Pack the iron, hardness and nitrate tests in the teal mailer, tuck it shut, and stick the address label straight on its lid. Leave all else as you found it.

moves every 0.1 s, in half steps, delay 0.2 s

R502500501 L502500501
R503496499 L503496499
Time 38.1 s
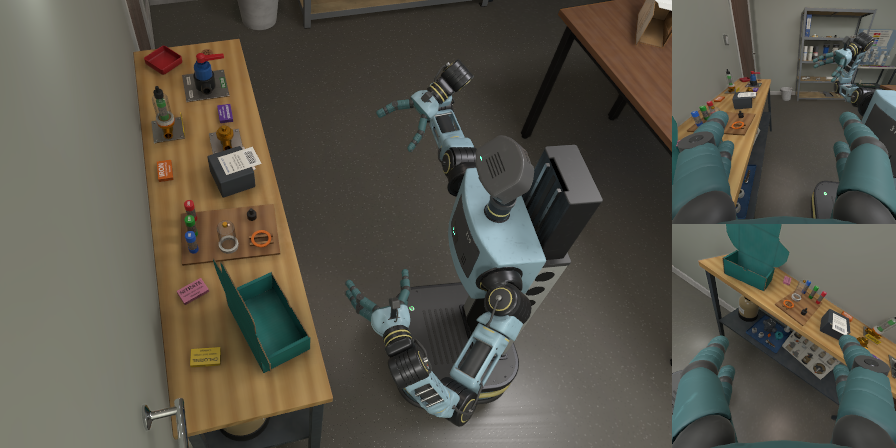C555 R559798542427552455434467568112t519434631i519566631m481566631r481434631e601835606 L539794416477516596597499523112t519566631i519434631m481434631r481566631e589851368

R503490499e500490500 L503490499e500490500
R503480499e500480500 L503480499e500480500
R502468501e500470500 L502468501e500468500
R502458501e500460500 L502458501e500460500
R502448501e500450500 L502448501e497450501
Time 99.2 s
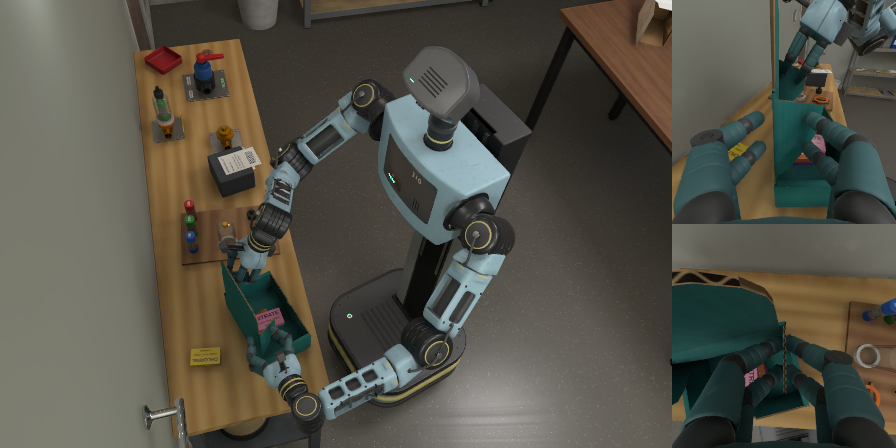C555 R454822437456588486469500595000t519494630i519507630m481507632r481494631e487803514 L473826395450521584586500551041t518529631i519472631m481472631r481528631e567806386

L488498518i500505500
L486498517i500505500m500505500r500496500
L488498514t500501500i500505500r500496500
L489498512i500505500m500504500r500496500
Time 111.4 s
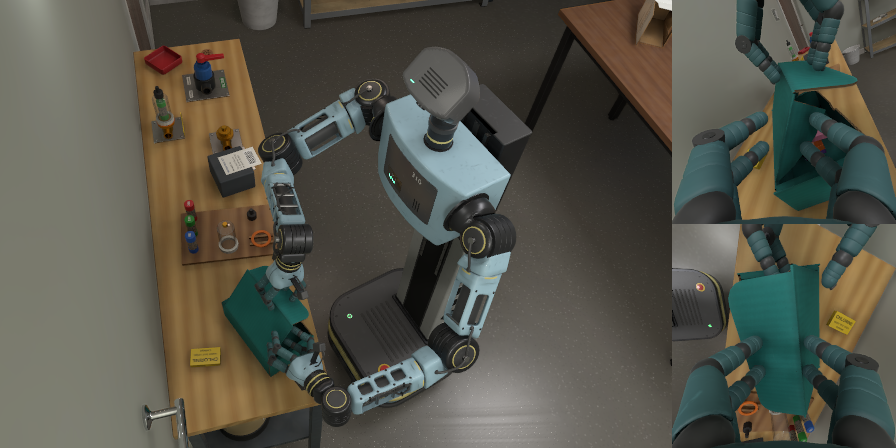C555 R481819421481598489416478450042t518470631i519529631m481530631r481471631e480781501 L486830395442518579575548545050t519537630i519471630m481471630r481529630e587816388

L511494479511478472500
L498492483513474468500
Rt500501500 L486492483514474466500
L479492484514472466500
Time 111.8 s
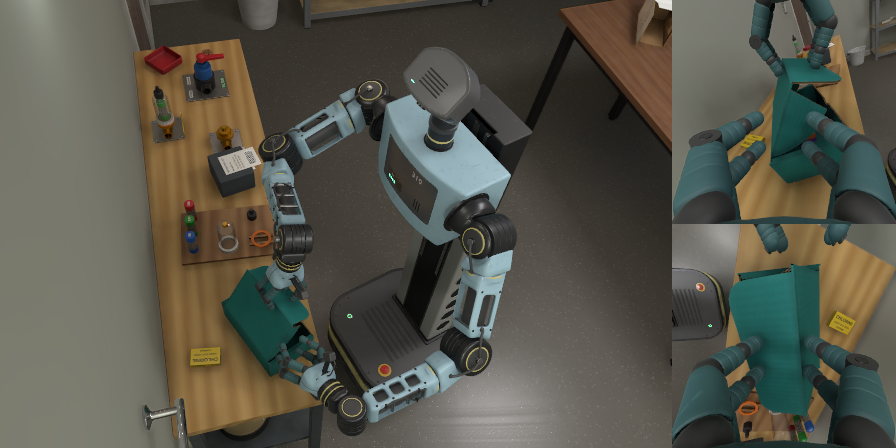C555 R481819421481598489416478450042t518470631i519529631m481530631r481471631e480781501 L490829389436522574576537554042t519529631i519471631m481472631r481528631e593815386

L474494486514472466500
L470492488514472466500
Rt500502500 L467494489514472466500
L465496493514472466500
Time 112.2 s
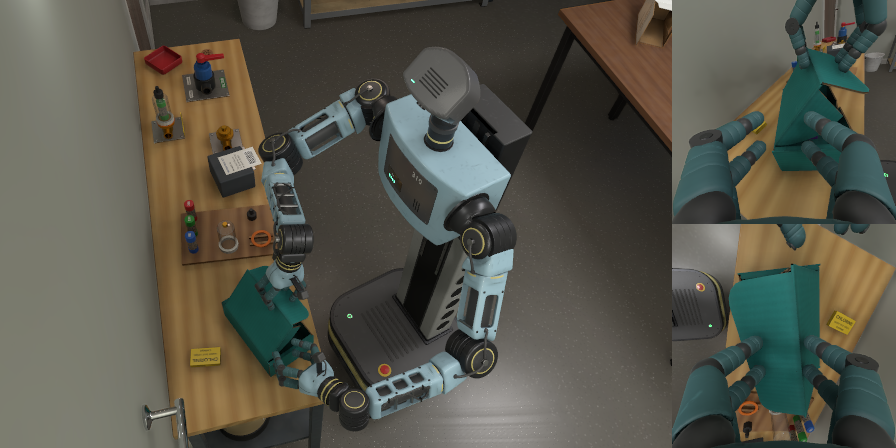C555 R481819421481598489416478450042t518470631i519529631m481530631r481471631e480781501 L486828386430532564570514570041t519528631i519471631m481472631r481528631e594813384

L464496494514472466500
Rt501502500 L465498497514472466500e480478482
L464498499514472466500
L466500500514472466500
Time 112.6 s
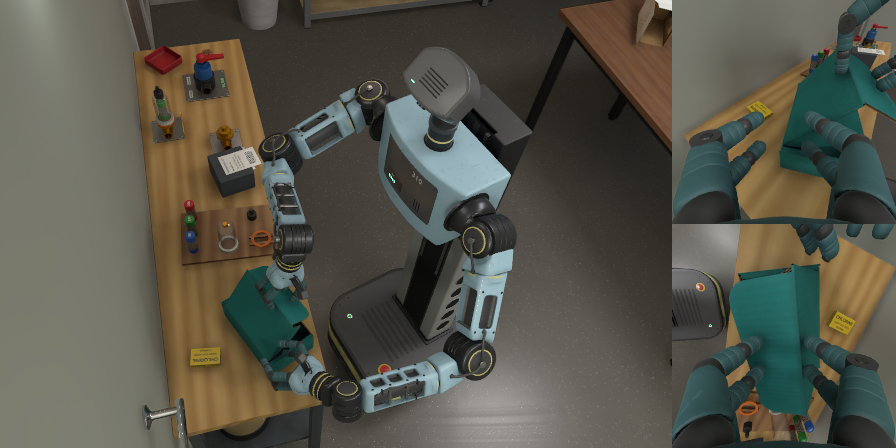C555 R481819421481598489416478450042t518471631i519529631m481530631r481471631e480781501 L480828384428541556560496580041t519528631i519471631m481472631r481528631e591810381

Rm500499499 L467502503514472466500
Rt500501500 L467502507514472466500
L467504510514472466500
Rm500498500 L467506511512472465500
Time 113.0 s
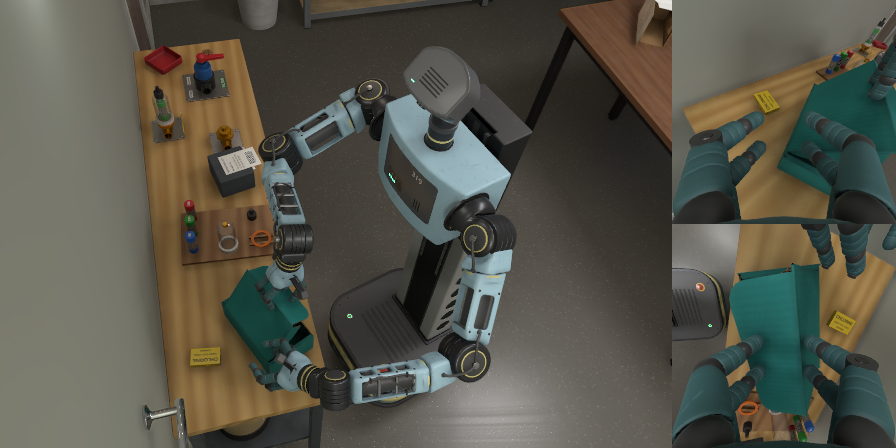C555 R481819421481598489416478450041t519471631i519529631m481530631r481471631e480781501 L474829384429552548543478588041t519528631i519471631m481472631r481528631e586807379

Rt499501500 L469508515512472465500
L471508516512472465500
L471510521514472466500
L472512523514472466500
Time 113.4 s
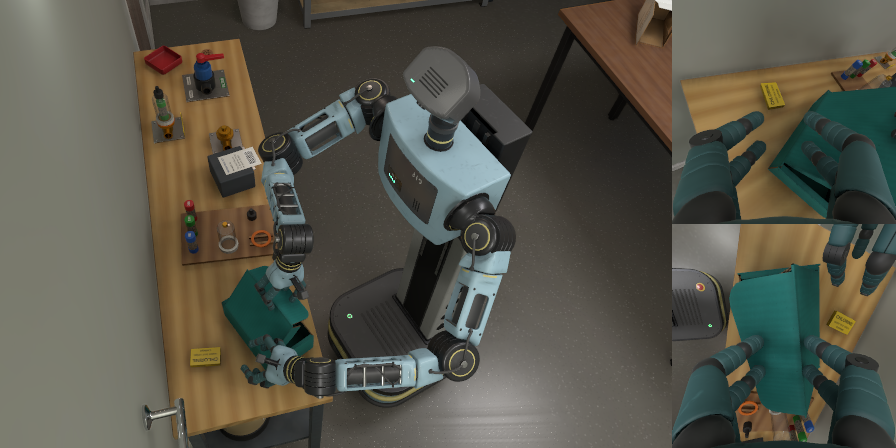C555 R481819421481598489416478450041t519471631i519529631m481529631r481471631e480781501 L468830386434563540522465591041t519528631i519471631m481472631r481528631e578805379

L471512528514472466500
Rm500498500 L471514528514472466500
L472516530512472465500
L472516530512472465500
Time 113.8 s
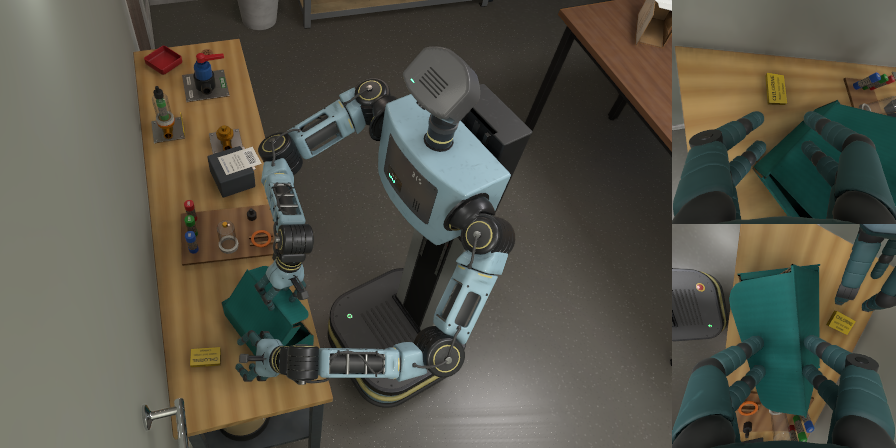C555 R481819421481598489416478451041t518471631i519529631m481529631r481471631e480781501 L463833389442573535498455589041t519528631i519471631m481472631r481528631e569802382

Rt500501500 L474516531512474470500
Rt501500500 L478514529510478473500
Rt501500500 L486510522505486482500
Rt500499500
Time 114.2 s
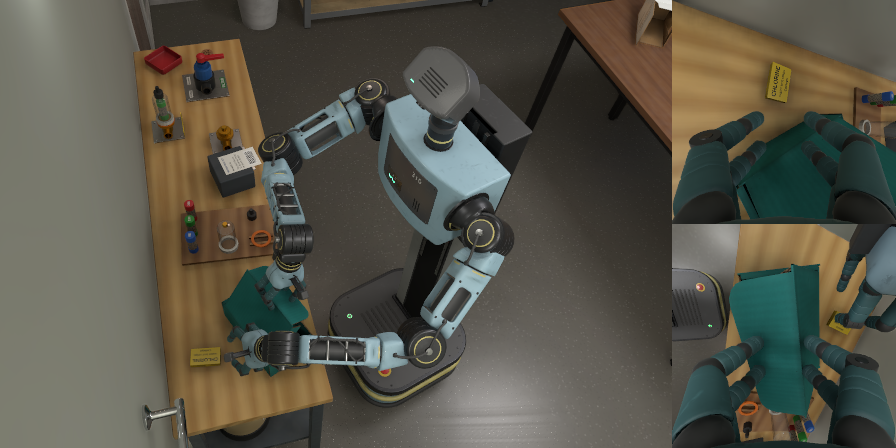C555 R481819421481598489416478450041t519471631i519529631m481529631r481471631e480781501 L458837395453582532472451583041t519528631i519471631m481472631r481528631e560799386

Rt499500500
hold
L504498502500500500500
L504502502500498500500
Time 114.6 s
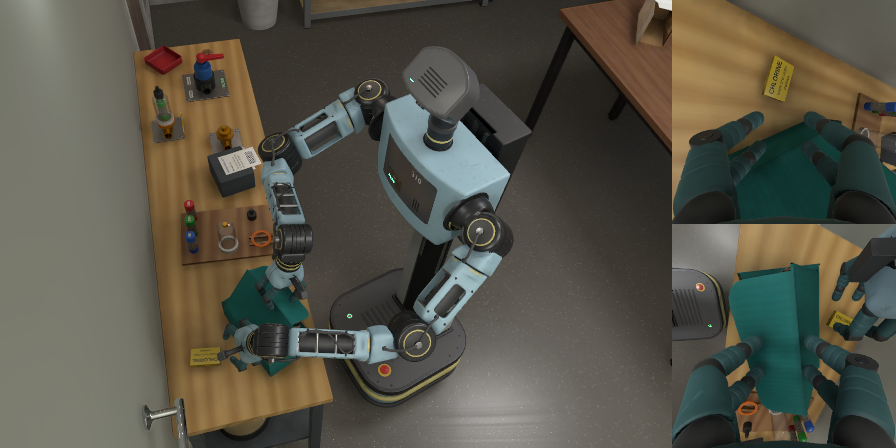C555 R481819421481598489416478450042t518471631i519529631m481529631r481471631e480781501 L457838396455584531467452581041t519528631i519471631m481472631r481528631e558799387

L506518501500490500500
L509538500500482500500
L510548503500480500500
R501502503499498502500t501500500 L508548507500482500500
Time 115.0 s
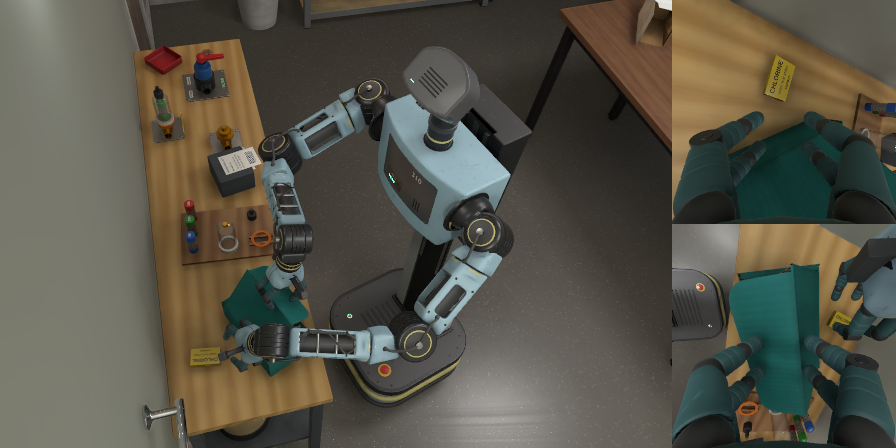C555 R481819421481598489416478451042t518471631i519529631m481529631r481471631e480781501 L457839396455584530465452580041t519528631i519471631m481472631r481528631e559800387

R499508502493496510500 L503540511
R499516502485494519500 L498530512
R499522502480490528500 L499518511
R499524502477490533500 L499508506
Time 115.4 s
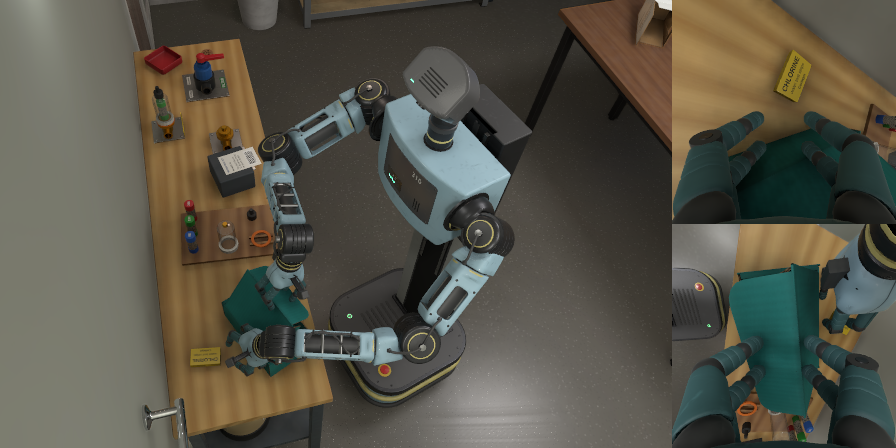C555 R481820421478597487417474450042t519471631i519529631m481528631r481471631e480782503 L458847397452584526457452576041t519528631i519471631m481472631r481528631e561804389

R499526502477488535500
R502528501476488532500m500501500
R501528503477490531500t499500500
R501530503479492527500
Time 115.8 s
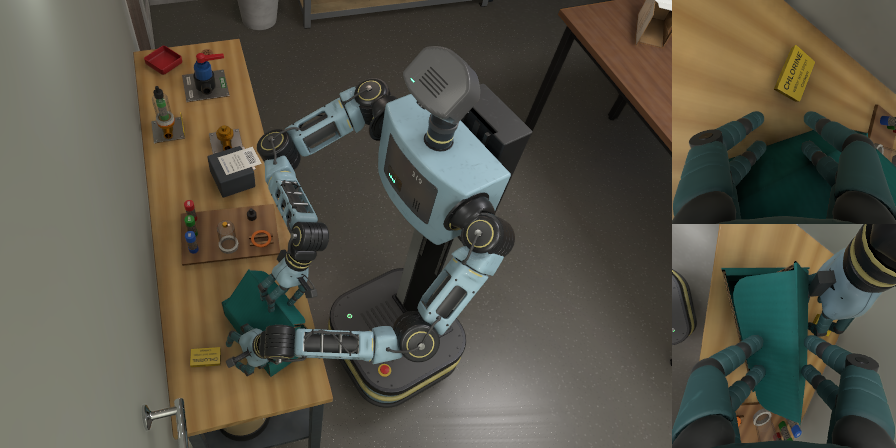C555 R480824421461588473428453450042t519471631i519529631m481528631r481471631e479785509 L458849398452584526457452577041t519528631i519471631m481472631r481528631e561804390

R504532505484494521500
R506532506490496515500
R504534505e501510507
R503534504t500500501
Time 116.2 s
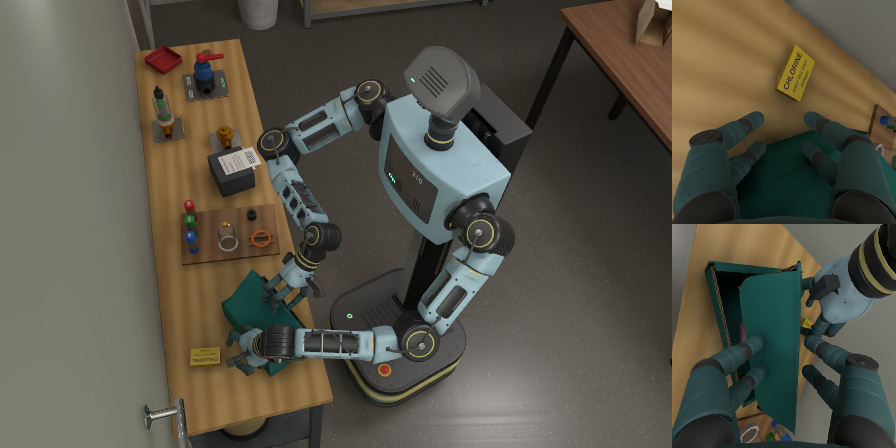C555 R481828421451578461438437452042t518471631i519529631m481529631r481470631e479789513 L458849398452584526457452577041t519528631i519471631m481472631r481528631e561804390

R503532504504500497500r500501501
R504530505507500490500r500502501
R507524508513502484500
R509518509515500481500 Lm500501501
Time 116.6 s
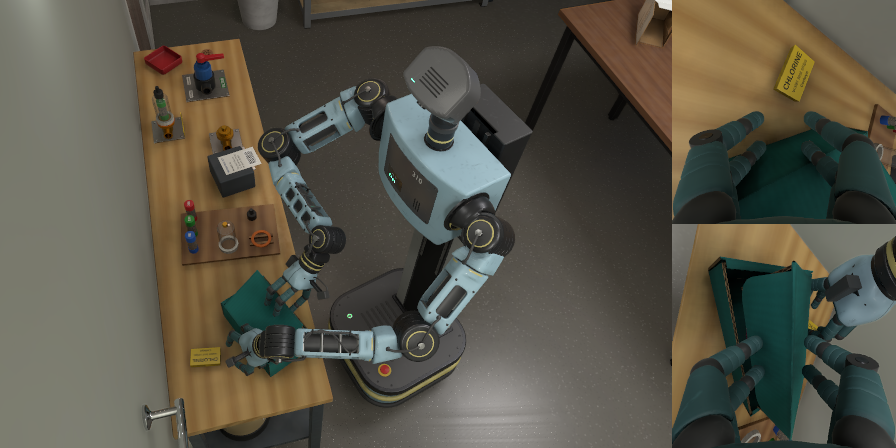C555 R482834422450578461439437452042t518471631i519529631m481529631r481470631e479790513 L458849398452584526457452577041t519528631i519471631m481472631r481528631e561804390

R509508509
R506504506507500492500
Rr500502499 Lm500501500
Rr500501499
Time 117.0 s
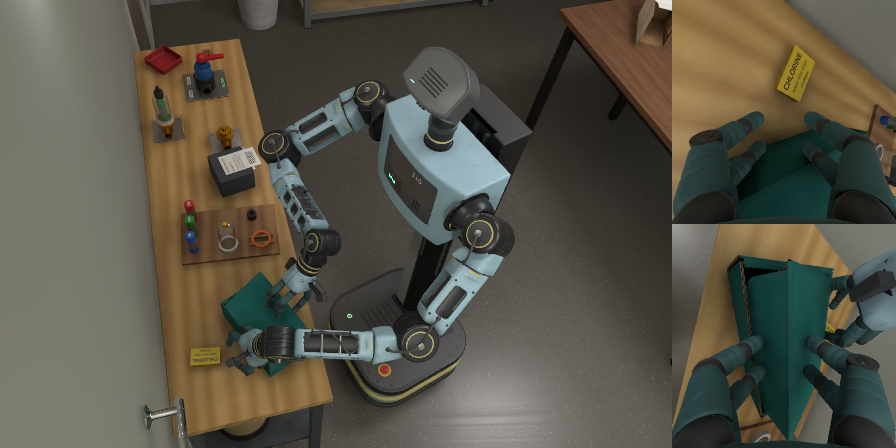C555 R484837423458585467433447448044t518471632i519531631m481531631r481471632e479791513 L458849398452584526457452577041t519528631i519471631m481472632r481528631e561804389

Ri500497500
R503502504m500497500r500499500
R508512507501500498500 Lm500500499
R516524513503500495500i500496500m500496500
R518534517
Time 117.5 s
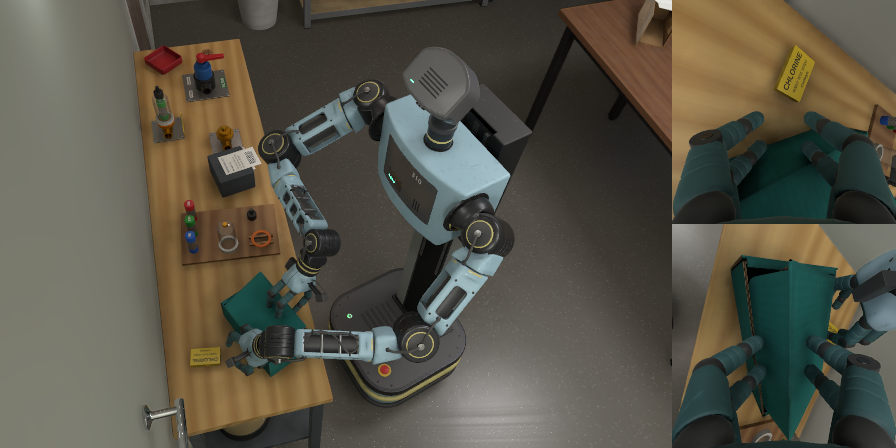C555 R484837424458585468433447448044t518471632i519531631m481531631r481471631e479791513 L458849398452584526457452577041t519528631i519471631m481472632r481528631e561805389

R520538518i500495500m500495500
R517536514m500495499
R514534512503500499500i500495499m500495499
R510528507m500495499
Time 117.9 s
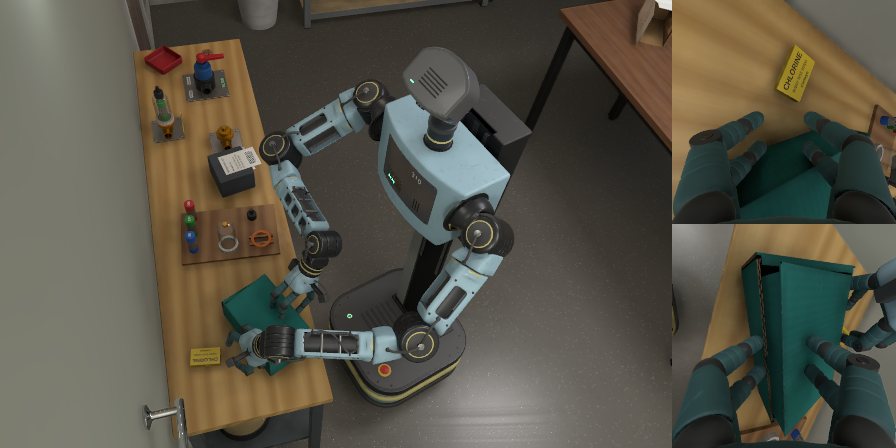C555 R487843426460586469432449447043t518471632i519530632m481530631r481471631e480794514 L458849398452584526457452576041t519528631i519471631m481472631r481528631e561805389

R508524507i500495499
Ri500495499
Rm500495499
R503504504i500493499
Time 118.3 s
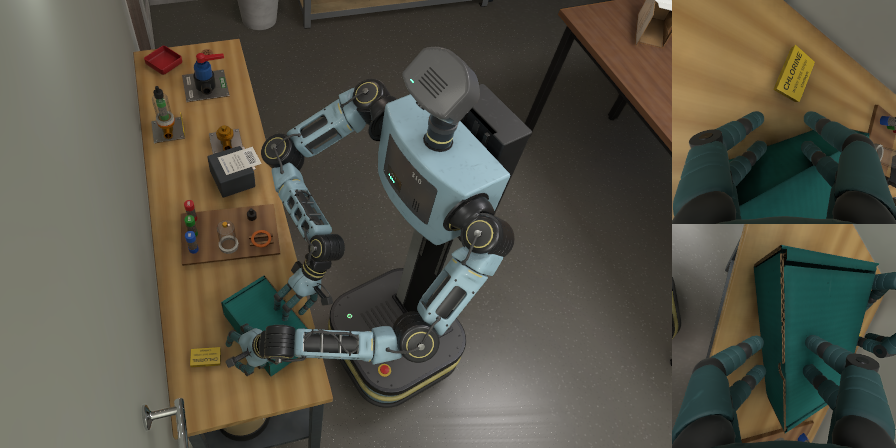C555 R488847427460586469432450447044t518471632i519531631m481530631r481471631e481795514 L458849398452584526457452576041t519528631i519471631m481472631r481528631e561805389

hold
Rm500493499
R504500505t500503500i500492500r500503500 L501494498t500495500i500505500m500504500r500495500
R506476506t500506498i500491498m500491498r500508498e494486499 L502476488
R509450509t500514496i500479495m500480495r500520495e488476501 L507454474499502502500t500495500m500504500r500495500
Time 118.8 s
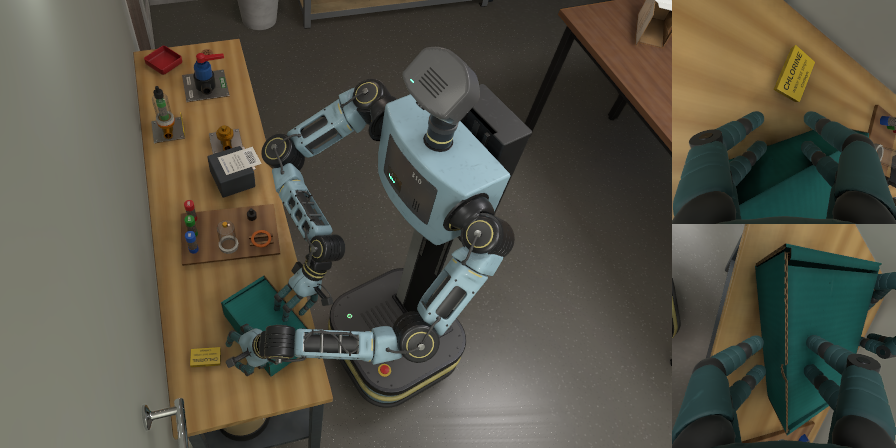C555 R488847427460586469432449447042t518473632i519531631m481530631r481472631e481796514 L458849397452584526457452576036t519526631i519473631m481474631r481526631e561805389

R501430514497498501500t500520493i500469489m500471490r500529489e482470508 L525434466494510506500t500495500i500504500m500504500r500495500
R492428523493498505500t500496501i500503501m500504501r500495501 L548424462487518511500t500495500i500504500m500504500r500495500
R463442544488496509500m500512504r500486504 L571420466481526515500t500494500i500504500m500504500r500495500e571488445
R435462562485494515500 L586426471476528514500t500494500i500504500m500504500r500495500
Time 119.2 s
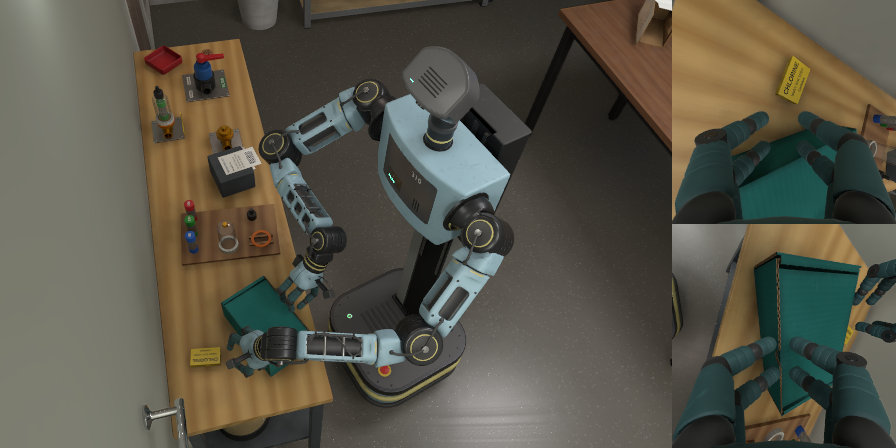C555 R488838429460586468433448447006t519487627i519509626m481510626r481492625e479791516 L461839392450583525462453580027t519520631i519478631m481478631r481521631e565802385

R409478576484494517500m500508502 L581440480480526512500t500494500i500504500m500504500r500495500
R397484581482494517500 L566458488484522509500t500494500i500504500m500504500r500495500
R391482580481492519500e498468638 L540476494t500495500i500504500m500504500r500495500
R394480575480492521500e508464629 Li500504500m500504500r500495500
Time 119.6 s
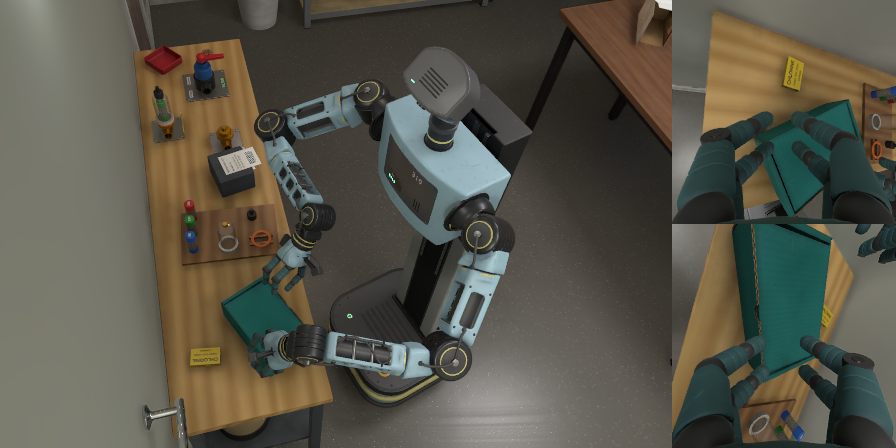C555 R475832441454578458440438450035t518474631i519525631m481525631r481475631e475788536 L474828387447581523479461590015t519513631i519482631m481482631r481515631e578800376

R410480561483492518500 L506498501i500504500m500504500r500496500
R433486548485494515500 Li500504500m500504500r500497500
R462492529 Li500504500m500504500
Lt500499500i500501500m500501500
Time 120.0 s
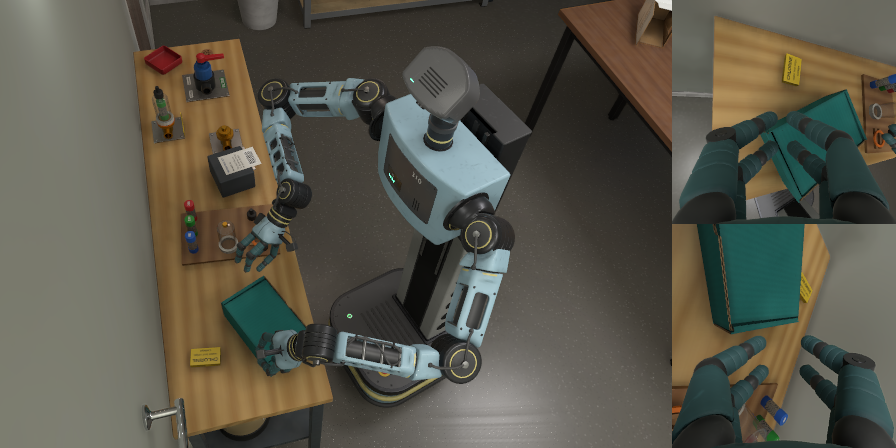C555 R457828453448567447450426455035t518474631i519526631m481526631r481474631e477782556 L476827387447581523482462591007t519510631i519487631m481487631r481510631e580800375

Lt500495498i500505498m500505498r500494497
Lt499500500i500502500m500502500r500499500
Lt500501500r500501501
Li500500501m500500501 B500501499
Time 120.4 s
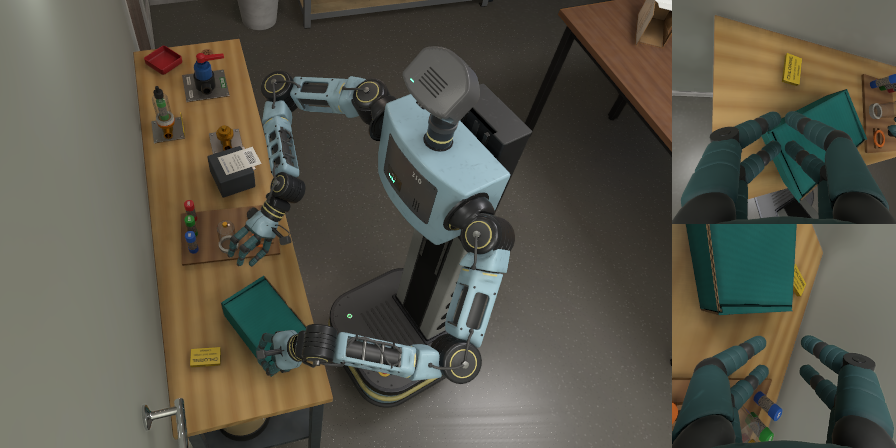C555 R456828454447566446451425456035t518474631i519526631m481526631r481474631e478781559 L477827387447582523482462591001t518508631i519491630m481491630r481508630e580800375

B499504493
B497511482
B496520468
B495528455
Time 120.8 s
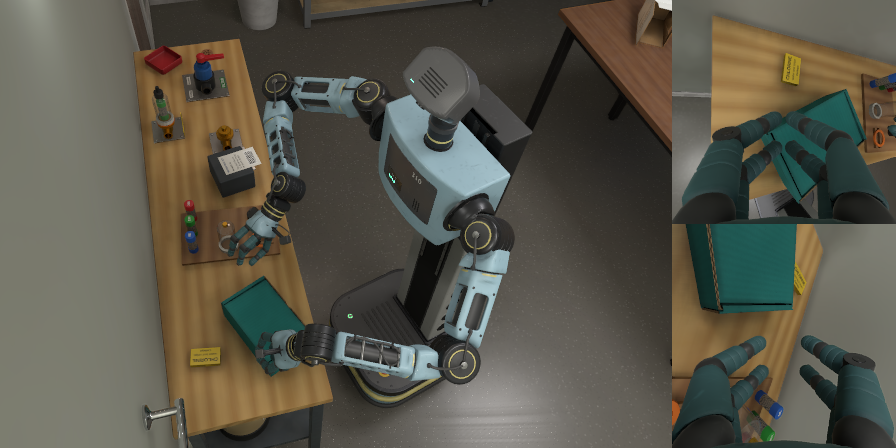C555 R456828457445566448449425458035t518474631i519526631m481526631r481474631e481781560 L475827389448582525485463591003t519509631i519490631m481491631r481509631e579800373

B494534444
B493540436
B493544429
B492546425
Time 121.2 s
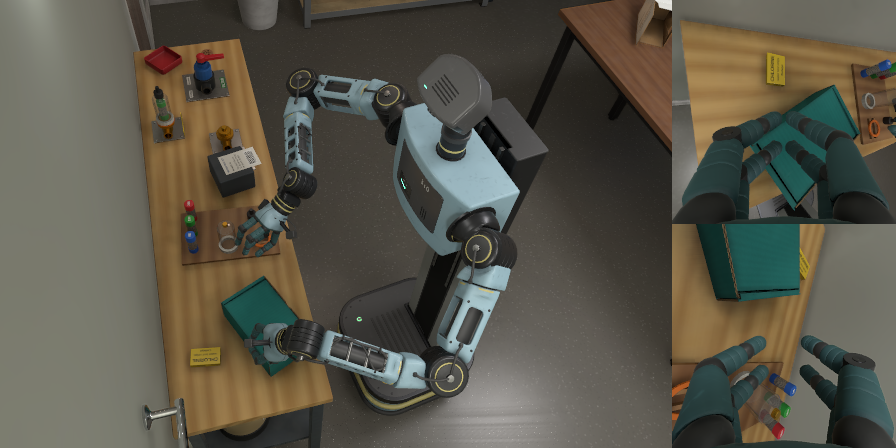C555 R462828465438566457444425465035t518474631i519526631m481526631r481474631e502781564 L470827395452582532498462593003t519509631i519490631m481491631r481510631e570800364

B492547423
B493547425
B493544428
B493540434
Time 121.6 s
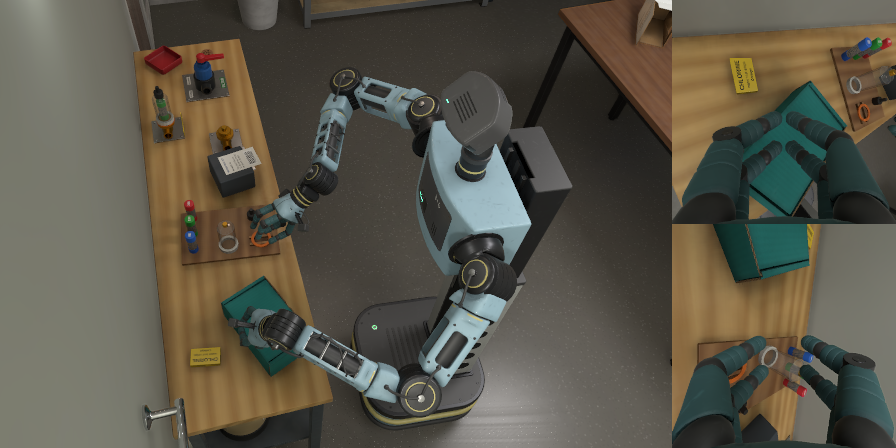C555 R472828477429566474437425480035t518474631i519526631m481526631r481474631e533781564 L463827408461582543521462590003t519509631i519490631m481491631r481510631e554800354

B494535443
B495529454
B496521465
B497513478
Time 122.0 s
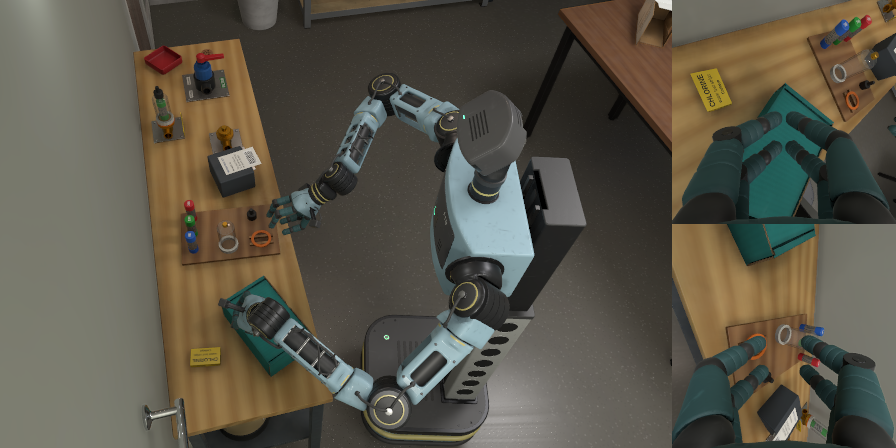C555 R481828484426566485435425490035t518474631i519526631m481526631r481474631e556781559 L460827416469581549535462586003t519509631i519490631m481491631r481510631e541800349

hold
hold
hold
hold
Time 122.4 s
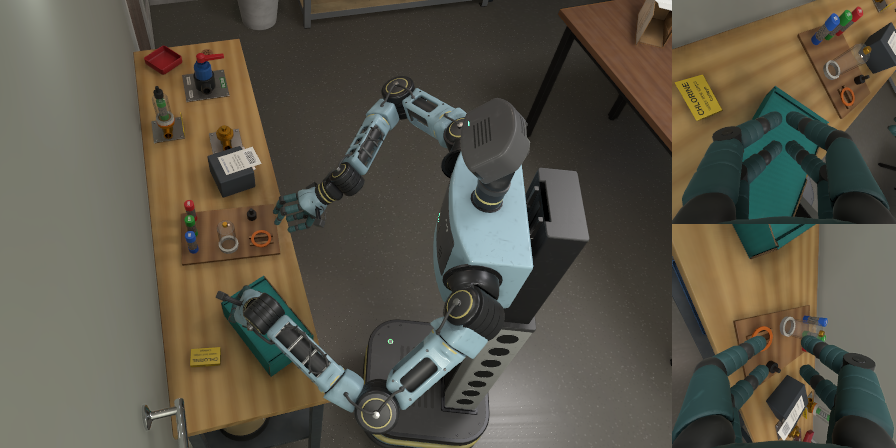C555 R482828485426566487435425492035t518474631i519526631m481526631r481474631e561781558 L460827418470582550537462585003t519509631i519490631m481491631r481510631e538800349

hold
R502498501
R497494523498494499500
R487490550499486497500
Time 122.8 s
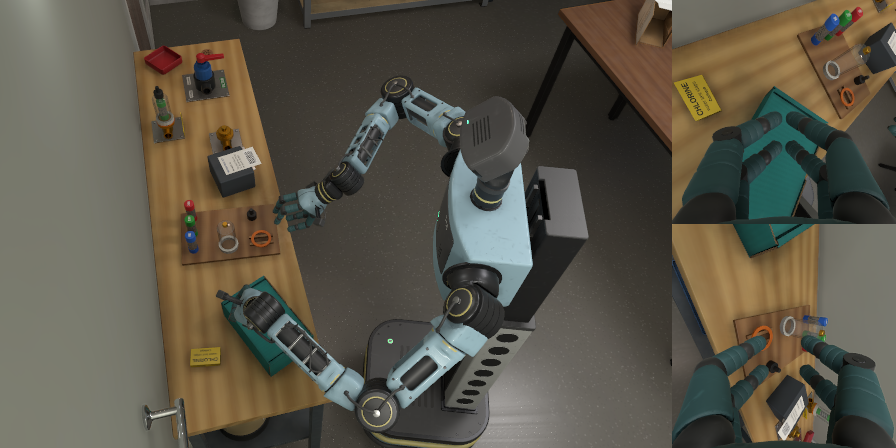C555 R482828485426566487435425492035t518474631i519526631m481526631r481474631e561781558 L460827418470582550537462585003t519509631i519490631m481491631r481510631e538800349

R475490580497478496500
R465492599497474496500
R458500611496476500500
R454504614495480502500
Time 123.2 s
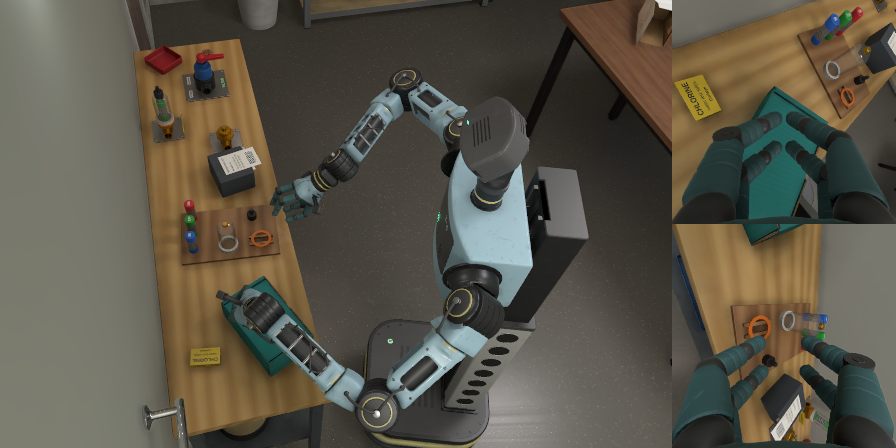C555 R478827497429567478434426485035t518474631i519526631m481526631r481474631e569776563 L460827418470581550537462585003t519509631i519490631m481491631r481510631e538800349

R456510615495484504500
R460514617497486505500
R468514619498490508500
R474514620498492508500
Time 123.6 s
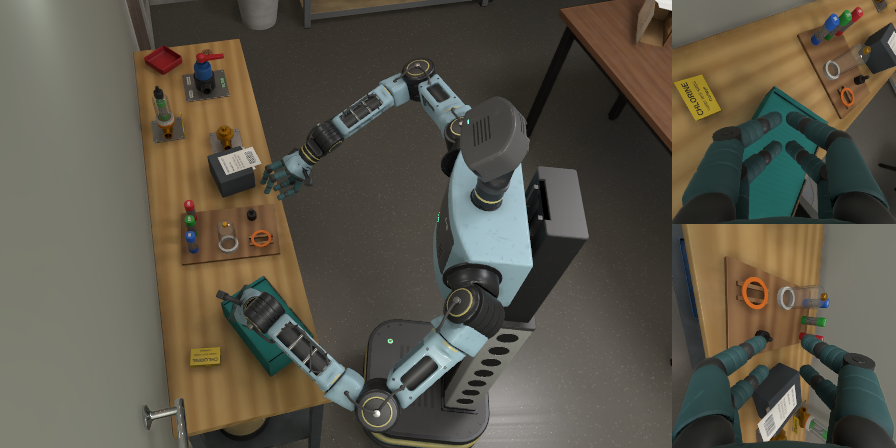C555 R471829517432566468437425480035t518474631i519526631m481526631r481474631e575772566 L460827419470582550537462585003t519509631i519490631m481491631r481510631e538800349

R483512620497494510500
R487512620499494511500
R494512620498496512500
R499510620499496515500
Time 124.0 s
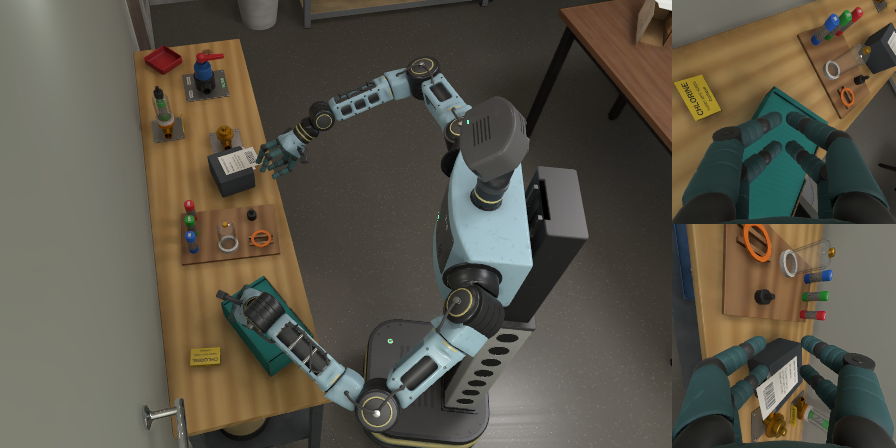C555 R467832541429561464442421479035t518474631i519526631m481526631r481474631e578773567 L460827419470582550537462585003t519509631i519490631m481491631r481510631e538800349

R503510608499498518500
R501512591500498521500
R494516558499500518500
R486520526500500513500
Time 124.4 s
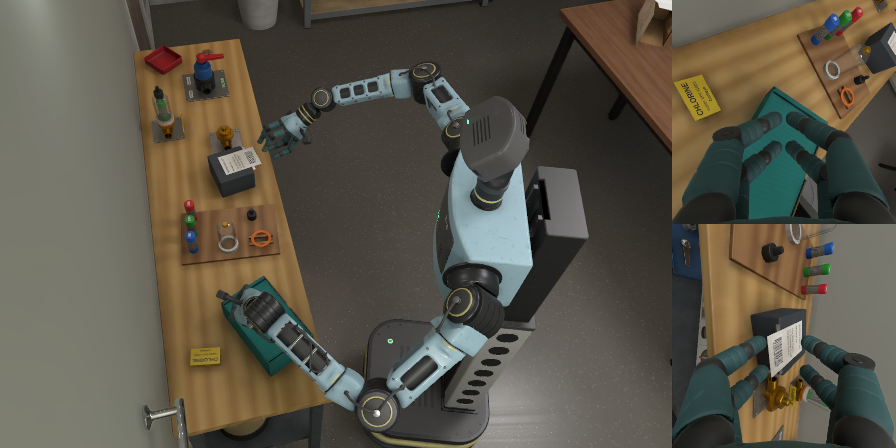C555 R467834558425555463450416478035t518474631i519526631m481526631r481474631e580777566 L460827419470582549537462585003t519509631i519490631m481491631r481510631e538800348

R488514505
hold
hold
hold
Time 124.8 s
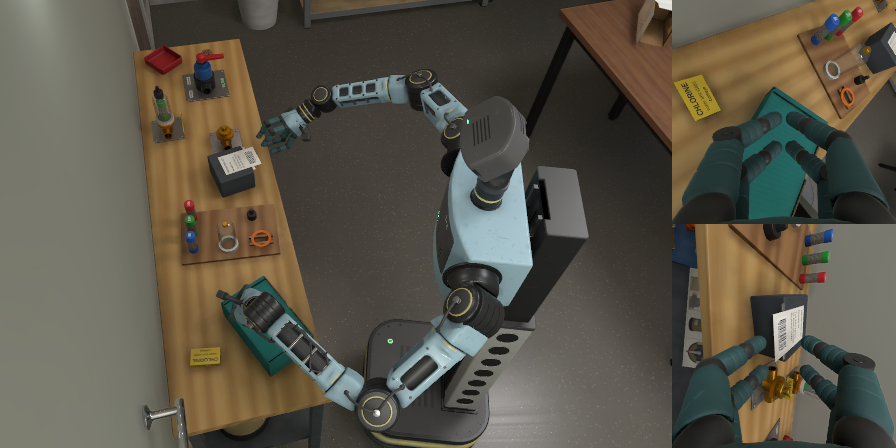C555 R465837562422550462455413478035t518474631i519526631m481526631r481474631e578781565 L460827419470582549537462585003t519509631i519490631m481491631r481510631e538800349

hold
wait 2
R502498496
R502496496
hold
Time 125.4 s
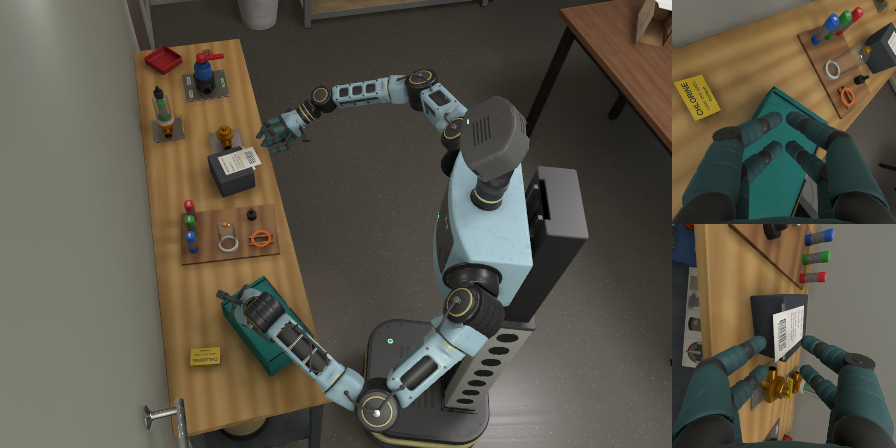C555 R465836562422550463455413478035t518474631i519526631m481526631r481474631e578781565 L460827419470582549537462585003t519509631i519490631m481491631r481510631e538800349

hold
hold
R488510489t500504500i500496500m500496500r500505500
R474522481
R463532476t500504500i500496500m500496500r500505500e459544471
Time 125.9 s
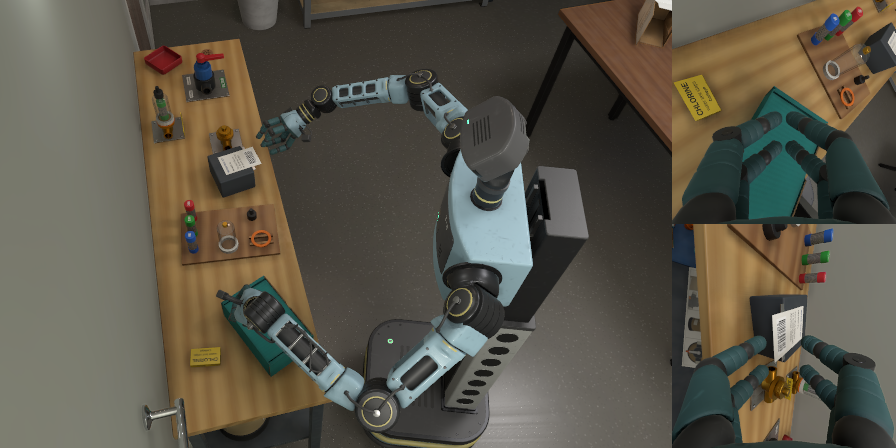C555 R464837561422550462455413478032t518476631i519524631m481524631r481476631e577781565 L460827419470582549537462585003t519509631i519490631m481491631r481510631e538800349

R463532476t500504500i500496500m500496500r500505500e461544467
R468530478t500504500i500496500m500496500r500505500
R475524484t500504500i500496500m500496500r500505500
R485514490t500504500i500496500m500496500r500505500
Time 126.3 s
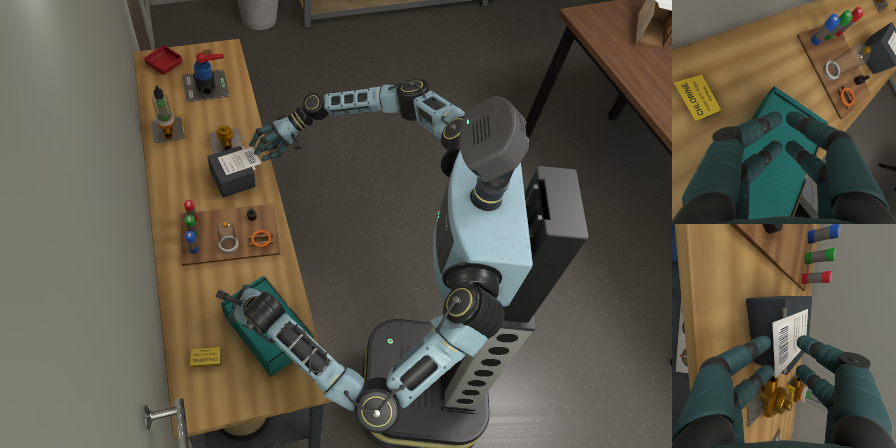C555 R458842558422550462455413478024t518480631i519520631m481520631r481481631e570788560 L460827419470582549537462585003t519509631i519490631m481491631r481510631e538800349

R494506494t500504500i500496500m500496500r500505500
R499500497t500504500i500496500m500496500r500505500
Rt500504500i500496500m500496500r500505500
Rt500504500i500496500m500496500r500505500
